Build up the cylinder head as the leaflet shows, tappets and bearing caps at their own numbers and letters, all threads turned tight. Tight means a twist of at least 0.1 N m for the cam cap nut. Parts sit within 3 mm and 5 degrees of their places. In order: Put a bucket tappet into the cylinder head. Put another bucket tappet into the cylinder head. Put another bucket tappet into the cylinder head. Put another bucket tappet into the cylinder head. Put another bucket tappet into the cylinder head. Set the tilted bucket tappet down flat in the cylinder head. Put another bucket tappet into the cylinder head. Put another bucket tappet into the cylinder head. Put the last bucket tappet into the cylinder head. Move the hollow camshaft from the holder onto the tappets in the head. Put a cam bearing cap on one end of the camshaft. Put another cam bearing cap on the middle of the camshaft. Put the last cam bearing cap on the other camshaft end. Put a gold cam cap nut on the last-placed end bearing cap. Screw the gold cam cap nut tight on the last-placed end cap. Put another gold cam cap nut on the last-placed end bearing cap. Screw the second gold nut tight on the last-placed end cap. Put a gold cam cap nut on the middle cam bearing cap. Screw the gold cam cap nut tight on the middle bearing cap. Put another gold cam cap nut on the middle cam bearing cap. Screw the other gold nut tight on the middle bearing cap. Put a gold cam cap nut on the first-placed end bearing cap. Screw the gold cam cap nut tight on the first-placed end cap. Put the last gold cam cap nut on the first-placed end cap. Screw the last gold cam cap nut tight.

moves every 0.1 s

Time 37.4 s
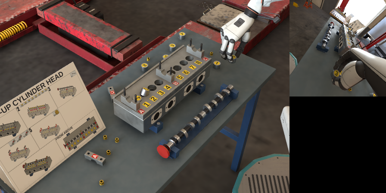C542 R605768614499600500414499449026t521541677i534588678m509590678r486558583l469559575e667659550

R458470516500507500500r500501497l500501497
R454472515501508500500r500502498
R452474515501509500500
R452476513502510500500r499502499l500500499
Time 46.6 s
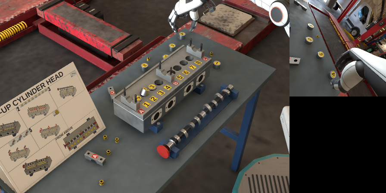C542 R556775678499599513401498511052t521529677i533603678m509603678r486557594l469556584e641694582

hold
hold
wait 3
R501498498
hold
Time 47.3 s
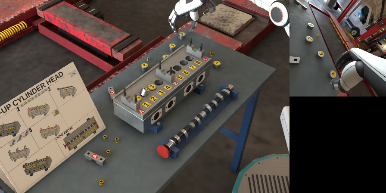C542 R556775678499599514401498511052t521529677i533603678m509603678r486557594l469556584e641694582

R500498498
hold
hold
hold
R499504500t500506500i500496501m500494500
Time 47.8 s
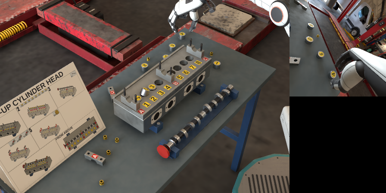C542 R555775677499599514401498511052t522529677i533603678m509603678r486557594l469556584e641694582

R497510502
R498513501t500505500i500495500m500494500
R499512500t500504500i500493500m500494500
R500509499t500504500i500493500m500494500
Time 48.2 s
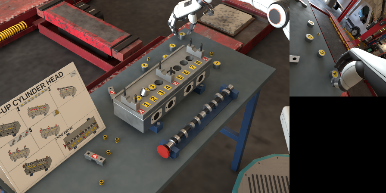C542 R554780678499599514401498511039t522536677i533597678m509595678r486557594l469556584e640697583

R500506499t500505500i500494500m500494500
R501502499t500505500i500493500m500494500
R501500499t499501500i500493500m500494500
Ri500493499m500500499
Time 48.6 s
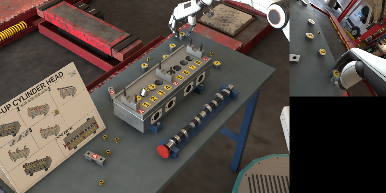C542 R554781678499599514401498511029t522539677i534589679m509589679r486557594l469556584e640697583

Rt500508498i500497498m500497498r500500499
Rt501515496i499497498m500495497r500500496l501501497
Rt502514497l501501496
Ri499495499r500500496
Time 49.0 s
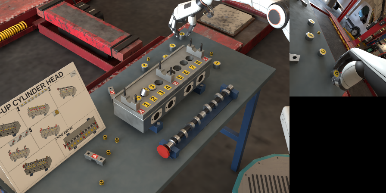C542 R554782678499599514401498511027t521540677i533588678m509589678r486557591l470556582e640697583

Rr500500496l501501497
Rm499494498r500500496l501501497
Rr500501496l500501497
R500497498t501513497i499494498m500493498r500501496l500501497
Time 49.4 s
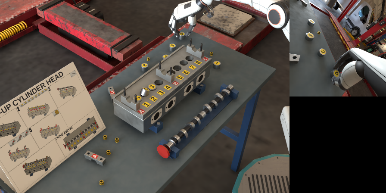C542 R554782678499599514401498511027t522541677i534588678m509589678r486557586l470557578e640697583

R498490490r500501496l500501497
R495482480501501499500r500501496l500501497
R492474470t502514496l500501497
R490473462500501499500t502516496i499493498m499492497r499502498
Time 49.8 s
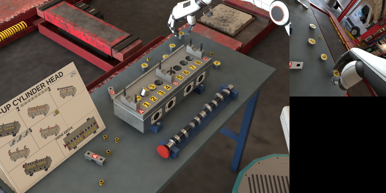C542 R552776671500599515401498512027t522541677i534588678m509589678r486558581l469559573e640689577

R489473457499501498500
R488473454499501498500r499502499
R487473453500501498500
R488474453500501498500
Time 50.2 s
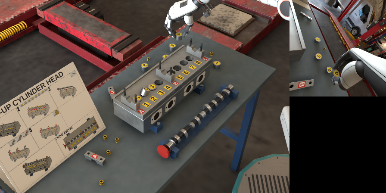C542 R546765652502599514401500514026t522541677i534588678m508589678r486560580l469559572e641676564

R488475453499501498500
R487475453499501498500
R487474453499501498500
R488474453499501498500
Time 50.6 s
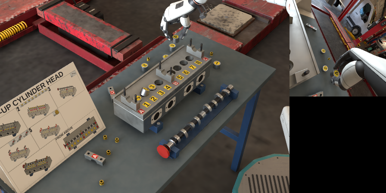C542 R541754632505599514401503516026t522541677i534588678m508589678r486561580l469559572e643667552

R488474454499501498500
R487474453499501498500
R487474453499501498500
R487475453
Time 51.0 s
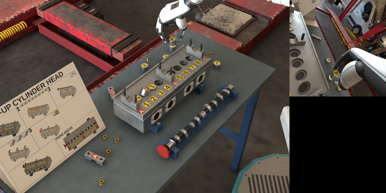C542 R535744612508599513402506518026t522541677i534588678m508589678r486561580l469559572e645662542

R487474454500501499500
R488475454499502498500
R488474453
R488475454499501498500
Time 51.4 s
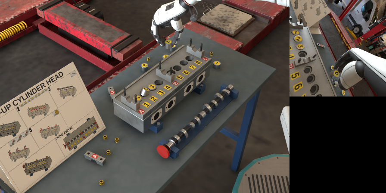C542 R529733591510599512402507520026t522541677i534588678m508589678r486561580l469559572e647659534

R488475454
R487477453500501498500
R487481454
R488488455499501499500
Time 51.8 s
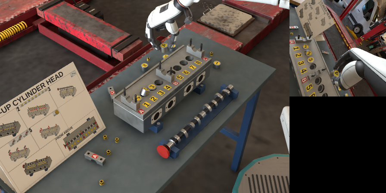C542 R523724571513598512403510522026t522541677i534588678m508589678r486561580l469559572e646659528

R490500460499501499500
R491511466499501499500
R493524474499501499500
R496532481
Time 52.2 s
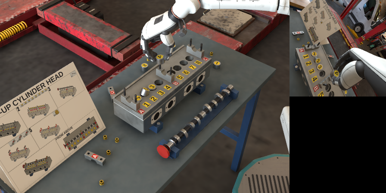C542 R519728556515598511404512524026t522541677i534588678m508589678r486561580l469559572e643659524

R499538489
R500538494499500500500
R501531498
R501522500
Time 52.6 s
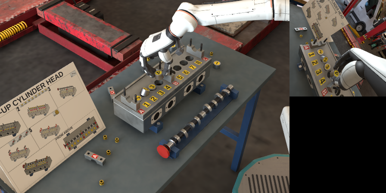C542 R518744553516598511404513524026t522541677i534588678m508589678r486561580l469559572e641660524

R501510500
R501503500
R501499500
hold
hold
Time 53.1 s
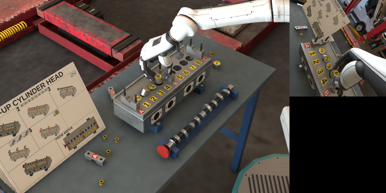C542 R518747553515598510404512524026t522541677i534588678m508589678r486561580l469559572e641660524

hold
hold
R501499501
Rt500516496i499492498m500492497r500501499
R501499501
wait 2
R501500500
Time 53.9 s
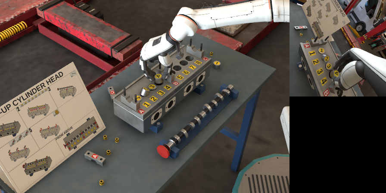C542 R518748553515598510404512524026t522541677i534588678m509589678r486561579l469559572e641661524

R502503500
R502504500
R501503500
R500502500
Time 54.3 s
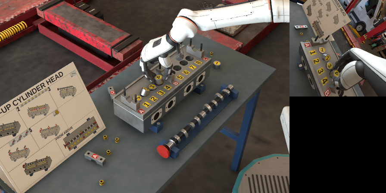C542 R518749553515598510404512524026t522541677i534588678m509589678r486561579l469559572e641661524

R499502500
R499501500500500502500
R502501500501500505500
R505501500502500508500
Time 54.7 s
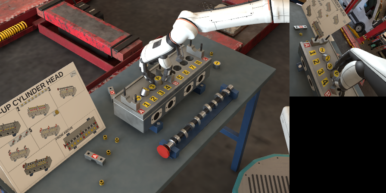C542 R517750553512599511403509524026t521541677i534587678m509589678r486561579l469559572e642660524

R506501499503500510500
R505501499502500508500
hold
hold
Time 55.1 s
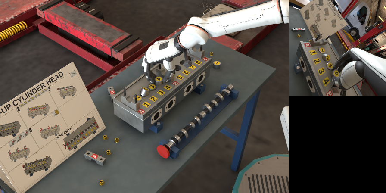C542 R518751553502599514403498524026t521541677i534587678m509589678r486561579l469559572e648657522

Rt502516496
hold
Rt501508499i499496499m500496499
Rt499500500i500499500m500500501
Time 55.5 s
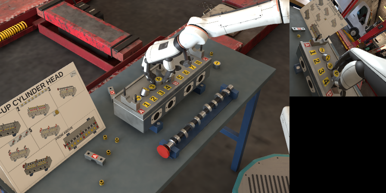C542 R518751553502599514403499524027t522540677i534588678m509589678r486561579l469559572e648657523

R502498501t500499500i500501500m500501500
Rt500499500i500502500m500502500
R501491501t500499499i500502499m500502499
R501479500t500498500i500503500m500503500
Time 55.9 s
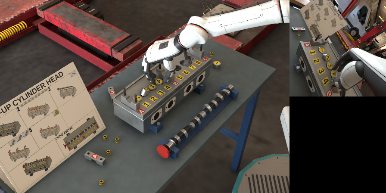C542 R519750553502599514403499524031t521539677i534590678m509591679r486561579l469559572e648657523

R501465502t500493500i500510500m500509500r500498506l501497504
R502456505t500490500i500513500m500511499r500498505l501496505
R503457511500501500500t500494500r500497509l501498508
R503462518499502500500m500504500r500500506l500499506
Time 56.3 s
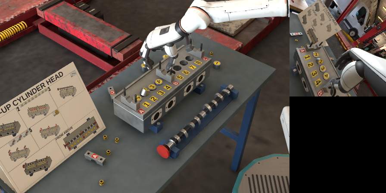C542 R519734556502599514403498525051t521530677i534602678m509602678r486558586l470556578e652656522

R504472526498503500500r500501505l501499504
R506483533498504500500r500500503l501500503
R507495538498505500500
R508505542498505501500i499500500r500499502l500500502
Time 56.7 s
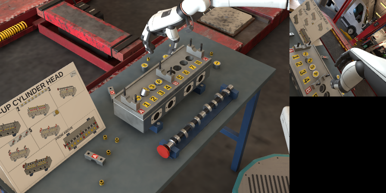C542 R521726568502599510405499530053t521530677i534603678m509603678r486558592l470555583e651656525

R508513546499505501500r500499502
R509520548498506501500
R509523549498506501500
R509523549498506501500
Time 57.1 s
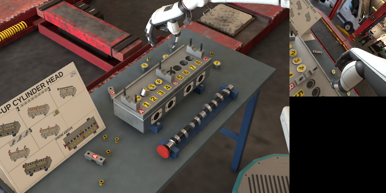C542 R525734589502600507407499538053t521530677i533604678m509603678r486557594l470555585e648658532

R509523550499506502500
R509524550499506502500
R509526547499506501500
R509529546499505501500
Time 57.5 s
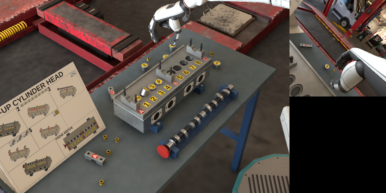C542 R528745610501600503411499546053t521530677i533604678m509603678r486557594l470555585e644662540

R508533541499505502500
R507536536499505502500
R506539529499504501500
R504540521500502501500
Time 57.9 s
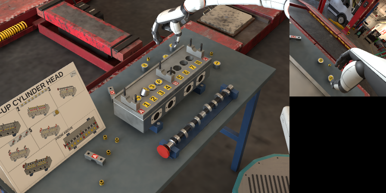C542 R531760626499600500414499551053t521530677i533604678m509603678r486557594l470555585e639669550

R503537512501501501500
R502530505501501501500
R501520501
R501509499
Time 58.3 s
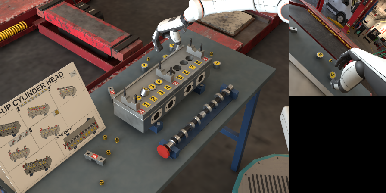C542 R531774630499600500415499552053t521530677i533604678m509603678r486557594l470555585e636672554

hold
hold
hold
hold
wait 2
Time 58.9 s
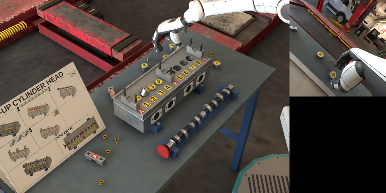C542 R532775630498600501415498553053t521530677i533604678m509603678r486557594l470555585e636672554

R500499498
hold
hold
R501498499
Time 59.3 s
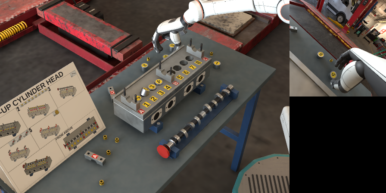C542 R531775630498600501415498552053t521530677i533604678m509603678r486557594l470555585e636672554

hold
R501500499t500503500i500498500m500497500
R500505501t500506500i500496500m500495500
R500510502i500496500m500495500
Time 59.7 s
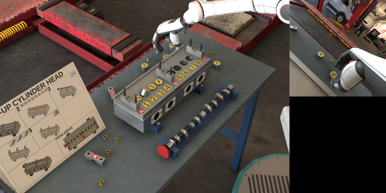C542 R531776630499600501415498552045t521534677i533601678m509599678r486557594l470555585e635673554

R500512501500501500500t500505500i500496500m500495500
R500511500t500504500i500496500m500495500
R501509499t500504500i500496500m500495500
R501506499t500504500i500496500m500494500
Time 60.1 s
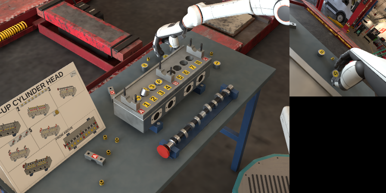C542 R531781631499600501415499553034t521539677i533595678m509593678r486557594l470555585e634675555

Rt500505500i500496500m500494500
Rt500505500i500496500m500494500
Rt500500499i500495500m500500499
Rt500499499i500495500
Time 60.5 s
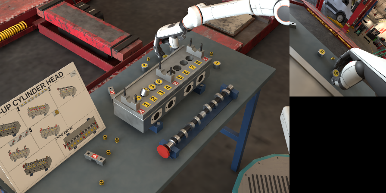C542 R531781631499600501415498553030t521540677i533590678m509590678r486557594l470555585e634675555

Rt500503499i501500500m500497499
R501499500t501511498i500499499m500494499r500500499l501501499
Rt501515497i499497498m500493498r500500496l501501496
hold
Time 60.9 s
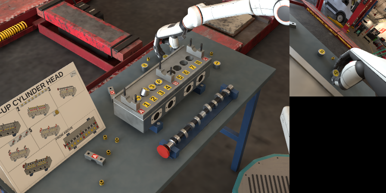C542 R531782631499600501415498553027t522542676i534591678m509589678r486557591l470556582e634675556

Rr500500496l501501496
Rt500511498r500500496l501501496
R500497499r500500496
R500486498r500501496l500501497
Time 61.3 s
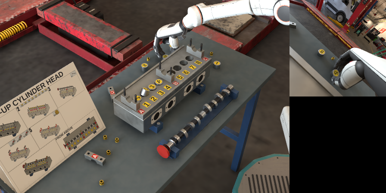C542 R531781631499600501415499553027t522542677i533591677m509589678r486557586l470557577e634675555

R501473498r500501496l500501497
R501461495500501500500t500512497m500493498r499501496l500501497
R501458492t501514496i499495499m500492497r499501497l500501497
R500459488500502500500t501515496i499494499m499491497r499501497
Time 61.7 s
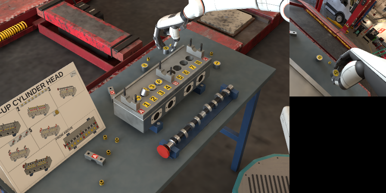C542 R531765628498600501416498554027t522542677i533591678m509589678r486558581l469559573e637670552

R501462484499503499500t501516496r500502498l500501498
R501465479499504498500i499493498
R501468475499504498500t500515496m500491496r500502499
R502472470499505498500
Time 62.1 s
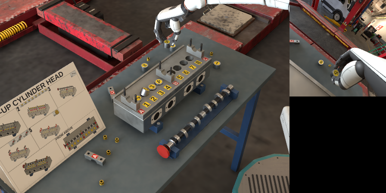C542 R531753620500600500419500559026t522542677i533590678m508589678r486560580l469560572e642665545

R502476465498506498500
R501480461498506498500
R501485458498507497500
R502489453498508497500
